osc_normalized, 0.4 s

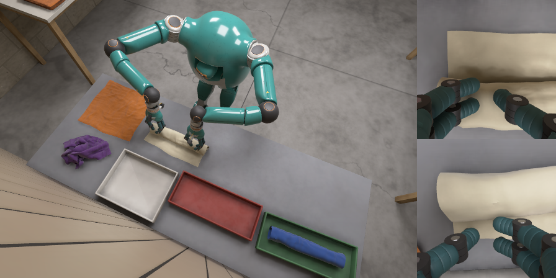R 545 -135 69, 26 0 -97, 0 100 0, 13, tips 0 -16 146, 12 15 147, -12 14 146. L 546 94 68, 25 -1 -97, -2 -100 0, 13, tips 0 16 145, 12 -15 147, -12 -14 147. Base. Camera 929 320 1116, -39 -15 -91, -40 91 2

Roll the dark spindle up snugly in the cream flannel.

[-0.006, -0.001, -0.053, 0.000, 0.000, 0.000, 0.79, 0.000, 0.000, 0.000, 0.000, 0.000, 0.000, 0.000, 0.000, 0.000, -0.005, -0.001, -0.053, 0.000, 0.000, 0.000, 0.78, 0.000, 0.000, 0.000, 0.000, 0.000, 0.000, 0.000, 0.000, 0.000, 0.000, 0.000, 0.000]
